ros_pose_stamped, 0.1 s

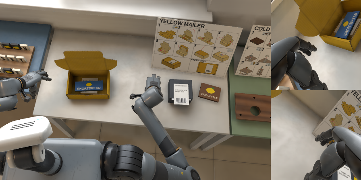R 451 -312 125, 1 0 -100, 99 -12 1, 96, tips 17 -13 122, 29 106 124, 6 107 124, -18 107 121. L 451 231 126, -2 0 -100, -89 46 1, 96, tips 17 13 122, 29 -106 123, 6 -107 125, -18 -107 121. Base. Camera -20 -242 1298, 37 0 -93, 2 -100 1
right_pose: {position: {x: 0.4509, y: -0.3121, z: 0.1252}, orientation: {x: 0.749, y: 0.662, z: 0.001, w: 0.004}}
right_gripper: {position: 0.0960}
right_thumb: {thumb_x: 0.0170, thumb_y: -0.0130, thumb_z: 0.1218}
right_index: {index_x: 0.0291, index_y: 0.1059, index_z: 0.1235}
right_middle: {middle_x: 0.0056, middle_y: 0.1071, middle_z: 0.1244}
right_ring: {ring_x: -0.0180, ring_y: 0.1070, ring_z: 0.1208}
left_pose: {position: {x: 0.4514, y: 0.2311, z: 0.1263}, orientation: {x: 0.518, y: -0.856, z: -0.004, w: 0.007}}
left_gripper: {position: 0.0960}
left_thumb: {thumb_x: 0.0171, thumb_y: 0.0129, thumb_z: 0.1219}
left_index: {index_x: 0.0291, index_y: -0.1061, index_z: 0.1234}
left_middle: {middle_x: 0.0056, middle_y: -0.1070, middle_z: 0.1245}
left_ring: {ring_x: -0.0180, ring_y: -0.1073, ring_z: 0.1208}
base: {forward: 0.0000, left: 0.0000, turn_left: 0.000}

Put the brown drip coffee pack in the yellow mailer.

right_pose: {position: {x: 0.4375, y: -0.3601, z: 0.1308}, orientation: {x: 0.761, y: 0.649, z: 0.002, w: 0.002}}
right_thumb: {thumb_x: 0.0172, thumb_y: -0.0133, thumb_z: 0.1217}
right_index: {index_x: 0.0296, index_y: 0.1062, index_z: 0.1236}
right_middle: {middle_x: 0.0056, middle_y: 0.1074, middle_z: 0.1243}
right_ring: {ring_x: -0.0177, ring_y: 0.1073, ring_z: 0.1206}
left_pose: {position: {x: 0.4515, y: 0.2312, z: 0.1263}, orientation: {x: 0.518, y: -0.856, z: -0.004, w: 0.007}}
left_thumb: {thumb_x: 0.0174, thumb_y: 0.0124, thumb_z: 0.1219}
left_index: {index_x: 0.0290, index_y: -0.1061, index_z: 0.1237}
left_middle: {middle_x: 0.0056, middle_y: -0.1072, middle_z: 0.1245}
left_ring: {ring_x: -0.0181, ring_y: -0.1065, ring_z: 0.1207}
